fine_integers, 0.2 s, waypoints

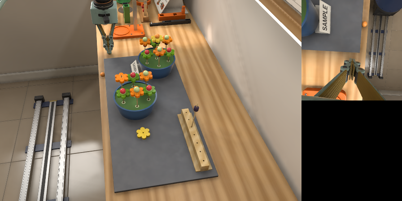R 523 842 842, 0 0 -100, -100 8 0, 0. Camera 534 -356 1648, 12 69 -71, 99 -17 1
52315,84230,84182,21293,-23072,-6,0

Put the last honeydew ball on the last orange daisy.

52436,85232,84089,21297,-23078,-1,23
